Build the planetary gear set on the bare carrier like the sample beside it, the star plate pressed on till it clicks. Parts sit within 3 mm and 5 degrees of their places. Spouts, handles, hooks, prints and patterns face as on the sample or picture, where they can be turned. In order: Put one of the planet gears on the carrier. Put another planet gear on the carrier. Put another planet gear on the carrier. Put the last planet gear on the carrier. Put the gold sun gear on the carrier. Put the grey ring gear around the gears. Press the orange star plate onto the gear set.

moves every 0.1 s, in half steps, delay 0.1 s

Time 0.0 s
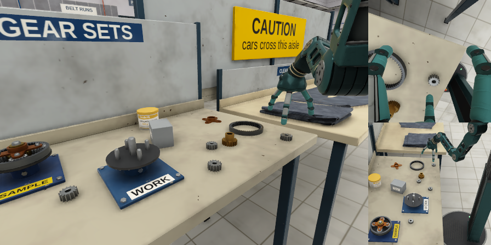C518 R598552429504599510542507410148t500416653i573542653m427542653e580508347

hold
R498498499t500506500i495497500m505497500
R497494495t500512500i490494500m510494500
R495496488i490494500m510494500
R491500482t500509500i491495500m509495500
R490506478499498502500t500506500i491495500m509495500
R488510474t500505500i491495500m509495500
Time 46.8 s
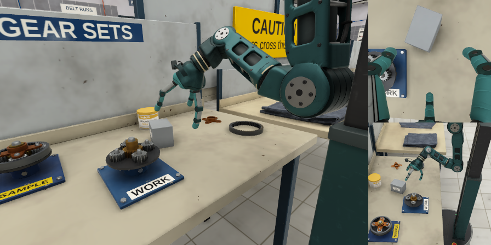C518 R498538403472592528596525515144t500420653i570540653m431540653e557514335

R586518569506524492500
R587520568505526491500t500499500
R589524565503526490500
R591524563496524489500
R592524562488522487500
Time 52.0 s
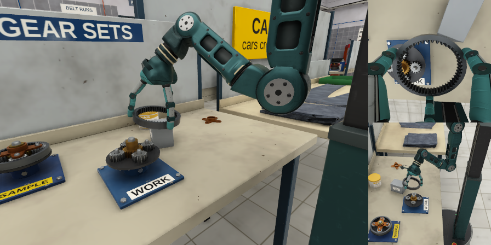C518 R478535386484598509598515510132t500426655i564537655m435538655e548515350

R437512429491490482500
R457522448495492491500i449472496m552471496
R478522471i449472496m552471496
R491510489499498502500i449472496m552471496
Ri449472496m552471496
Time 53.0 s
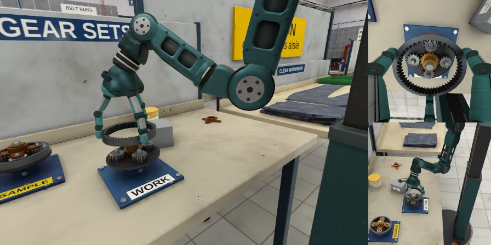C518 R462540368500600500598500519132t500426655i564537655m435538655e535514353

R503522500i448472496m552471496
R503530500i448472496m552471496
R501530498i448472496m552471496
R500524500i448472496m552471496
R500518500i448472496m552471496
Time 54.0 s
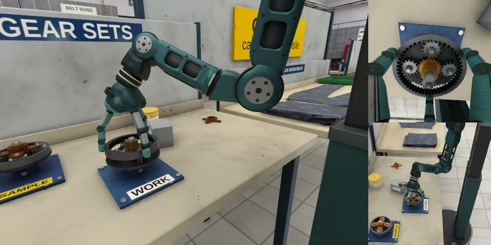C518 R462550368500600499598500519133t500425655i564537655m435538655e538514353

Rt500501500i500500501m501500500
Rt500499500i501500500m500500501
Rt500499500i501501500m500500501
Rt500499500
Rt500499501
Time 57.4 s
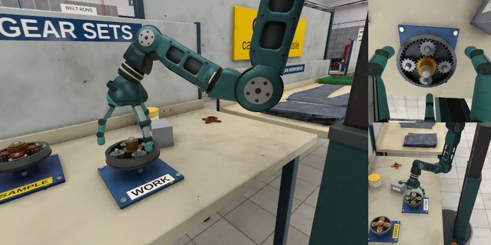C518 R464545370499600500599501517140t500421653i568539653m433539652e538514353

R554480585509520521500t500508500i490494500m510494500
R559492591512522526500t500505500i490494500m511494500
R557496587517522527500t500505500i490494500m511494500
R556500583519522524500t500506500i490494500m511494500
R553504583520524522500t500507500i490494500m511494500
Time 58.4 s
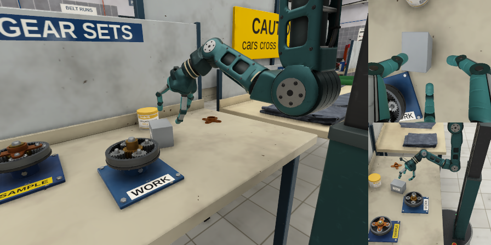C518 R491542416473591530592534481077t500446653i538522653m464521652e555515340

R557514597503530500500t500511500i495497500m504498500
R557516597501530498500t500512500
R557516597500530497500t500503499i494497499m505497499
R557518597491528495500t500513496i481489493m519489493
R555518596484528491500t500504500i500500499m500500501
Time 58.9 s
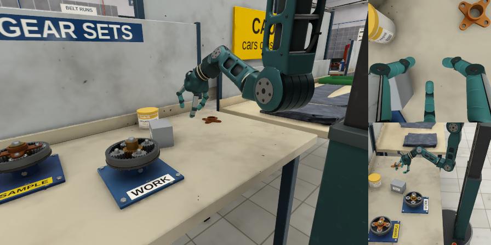C518 R505546439481591537585534460060t500459653i532518653m468518652e549515349

R552520593476526491500t500510498i492495497m508495497
R549520588472524490500t500498502i510506503m490506503
R549522585469522490500
R549524585468522491500
R549532588471522494500
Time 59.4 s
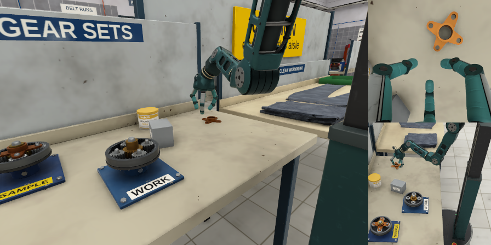C518 R518551462495598519576516437051t500465652i529516651m471516652e545511376

R549538585475520495500
R540544565483516496500
R526542543491512498500
R511528517498506499500
hold
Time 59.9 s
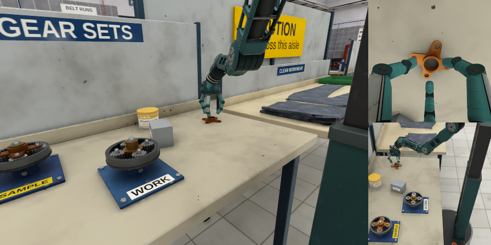C518 R529561480500600499565499424057t500464653i532518652m468518652e546497401

hold
R500500500
hold
hold
R501512498t500503500i498499500m502499500
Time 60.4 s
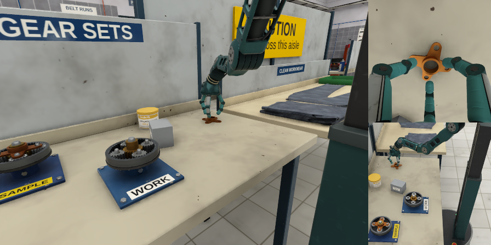C518 R530562481500600500564500423057t500464653i532518652m468518652e546497402

R502524494t500503499i497498499m504498499
R502528494t500510497i488493496m512493496
R501522498t500501500i499499500m501499500
R500512500t500507498i492495498m508496498
Rt500496502i505503503m495503503
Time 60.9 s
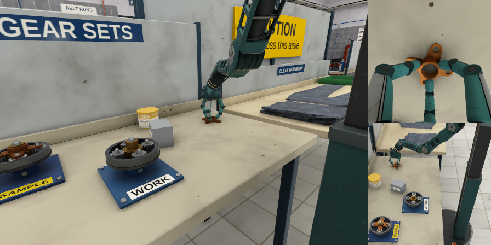C518 R530567480500600500564500423043t500470651i526515651m474515651e546496402

Ri504502502m496502502
Rt500499502i503502502m497502502
Rt500504500
Rt500506500
Rt500506500
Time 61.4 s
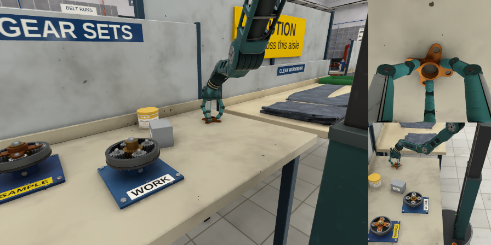C518 R530567480500600500564500423046t500471653i528516653m472516653e546496402

Rt500506498i491495497m509495497
Rt500519492i475485488m525485488
Rt500528484i463478476m537478476
Rt500529483i463479475m536479475
R500494500t500527485i466480477m534480477
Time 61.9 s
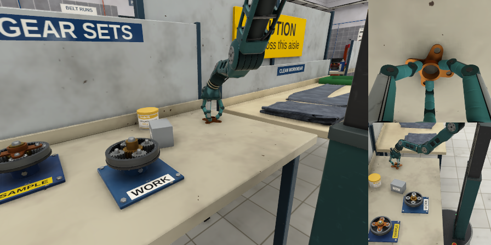C518 R530568480500600500564500423036t500476651i524514651m476514651e546496402

R498474496500496500500t500525486i467481478m533481478
R493448489504492501500i467481479m533481479
R480430470512484502500t500524487
R470422449519480503500i468481479m532481479
R461428431524478502500
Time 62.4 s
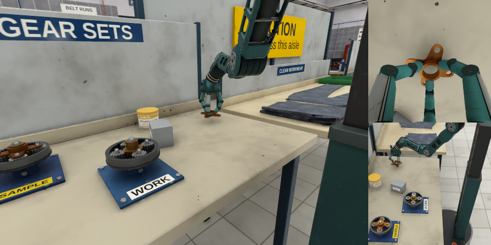C518 R528557476499600505570504429036t500477651i524514651m476514651e546500397

R456438424529478503500
R453454422529476506500
R455460423530474507500
R453466419528474508500
R450468414526472506500
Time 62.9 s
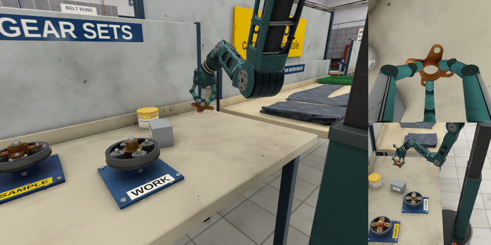C518 R516544457491595530582524449036t500477651i524514651m476514651e546512372

R447470408517470504500
R445472407512470502500
R442474407504468501500
R442478407500466500500
R442480407498466499500
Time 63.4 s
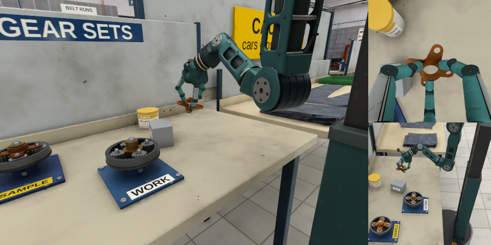C518 R502536434479591537592531476036t500477651i524514651m476514651e549515351

R442484404497466497500
R442486404494468498500
R442488404493468496500
R442488410488468493500
R443492413485470487500
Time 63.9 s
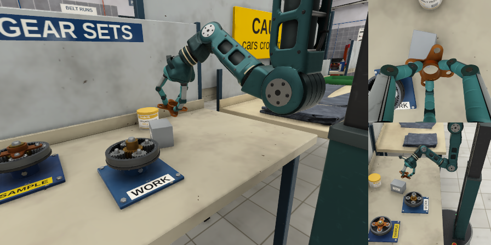C518 R488533411473592529596528500036t500477651i524514651m476514651e552515345

R444494417481472482500
R446496418481474479500
R445498420481476476500
R443504416482476475500
R443510413487476476500
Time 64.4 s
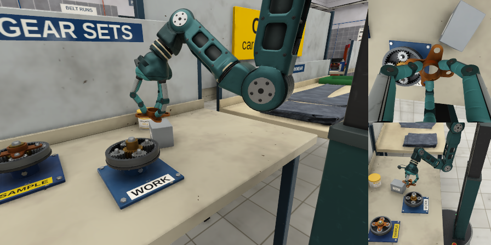C518 R473532386487599507597511523036t500477651i524514651m476514651e544515353

R444516411490476478500
R455524429493480486500
R469530450495486493500
R487522476498492499500
R496508492
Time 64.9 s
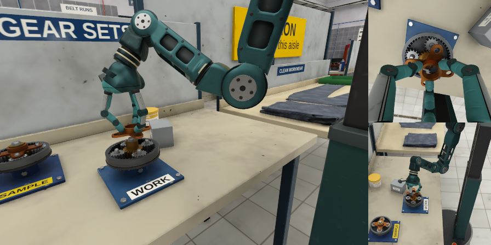C518 R462538368501600500592499539036t500477651i524514651m476514651e532513355

hold
hold
R498502499
R497504497
R500510497
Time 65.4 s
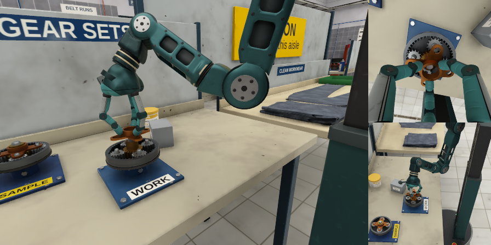C518 R462539367500600500592500539036t500477651i524514651m476514651e532513355

R500514500t500523488i468480479m532480479
R500518500
R500518500i468480479m532480479
R500518500i468480479m532480479
R503520500i468480479m532480479
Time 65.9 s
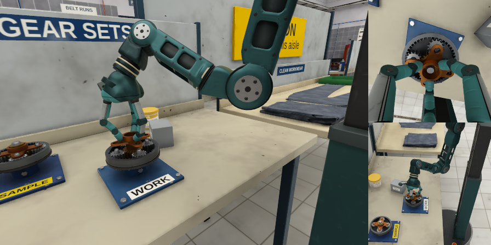C518 R461543367500600500592500539036t500477651i524514651m476514651e534513354

R500522500i468480479m532480479
R500518500i468480479m532480479
Ri468480479m532480479
Ri468480479m532480479
Ri468480479m532480479
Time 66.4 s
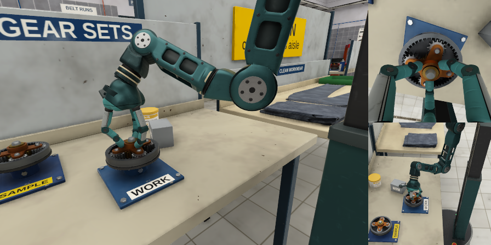C518 R462548367500600500592500539036t500476651i524514651m476514651e536514354

Ri468480479m532480479
R499500502i468480479m532480479
R500506500i468480479m532480479
R500514500i468480479m532480479
R502520501i468480479m532479479
R502526501i468479478m532479478
R500530503t500525486
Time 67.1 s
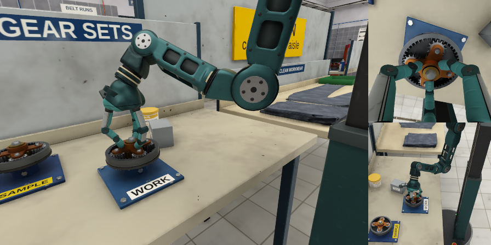C518 R462548367499600500592501539036t500476651i524514651m476514651e536514354

R500534503
Rt500527485i465480477m535480477
R499530502t500528484i463479475m537479475
R499520502t500529483i463478474
R500506503m537478474
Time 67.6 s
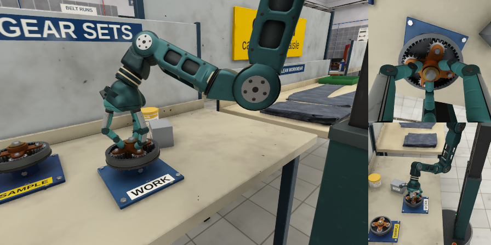C518 R462548367499600500592501539036t500477650i524514650m476514650e536514354

R500498503
R500492503
R500490503
hold
hold
R500496503t500516493i479488490m521488490
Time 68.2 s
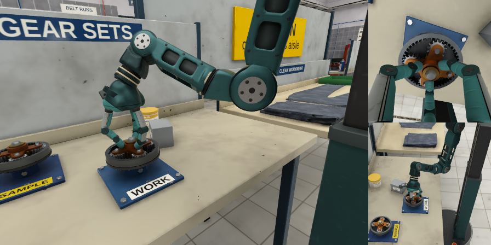C518 R462548367500600500592500539035t500477650i524514650m476514651e536514354

R500500503t500499500i499500500m501500500
Ri501500500m499500500
Rt500499500i501501500
R499502502t500499500i501501500m499501500
Rt500498500i502501500m499501500
Rt500492500i505503500m495503500
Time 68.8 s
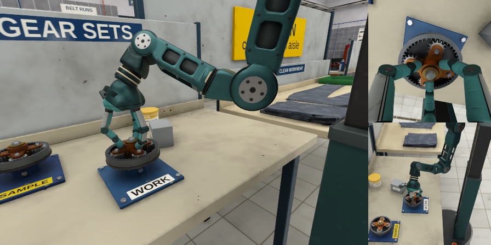C518 R462548367500600500592500539041t500474651i526515651m474515651e536514354

Rt500492501i505503501m494504501
Rt500493501m493504501
Rm493504502
Rt500497501
Rt500497501m495503502
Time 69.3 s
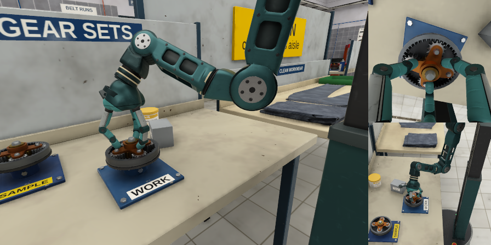C518 R461548367500600500592500539054t500465652i531518652m469518652e536514354

Rt500499500
Rt500499500m495503501
R501500498m495503501
R503480500500502500500
R505456507500504500500t500497500i504502500m492504501
R511434530500514500500t500491500i509505500m492505500
R521426556500522500500t500486500i513508500m491505499
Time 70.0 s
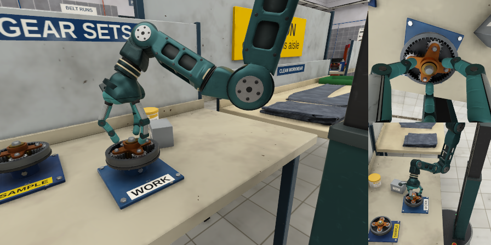C518 R462544368500600500592500538060t500463652i531518652m463521653e535514354

R531430575502528501500t500483500i515509500m489506499
R533440582503530505500t500482500i516509500m487507499
R529458568508524515500t500486500i513507500m490506500
R524472549513518524500t500492500
R520484535518512531500
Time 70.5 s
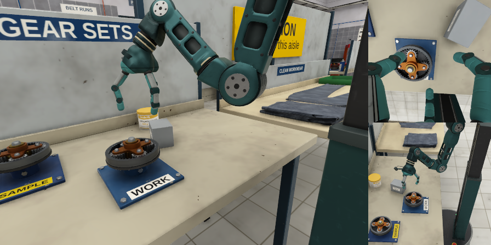C518 R469527386492600504599507516106t500438652i553530652m446531652e532513360

R518488531518510531500
R516492531515508526500
R514498530510508519500
R509502521
hold
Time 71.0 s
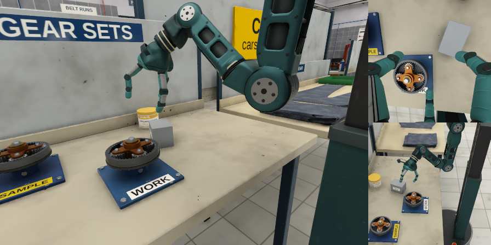C518 R472525394472595516596527510110t500437653i555532652m445532652e545515353

R499500502
hold
hold
hold
hold
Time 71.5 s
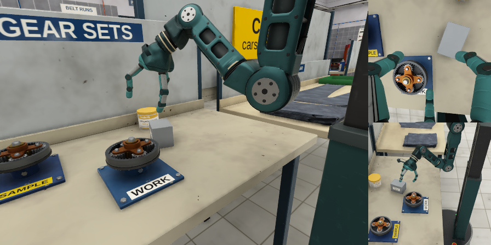C518 R473525395471594517596528509110t500437653i555532652m445532652e546515352

hold
hold
hold
hold
hold
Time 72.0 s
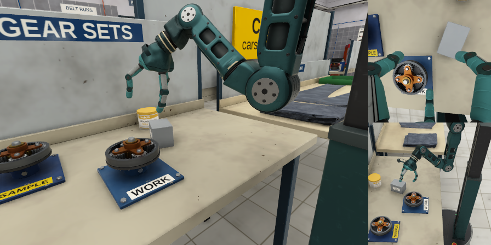C518 R473525395471594517596528509110t500437653i555532652m445532652e546515352

done
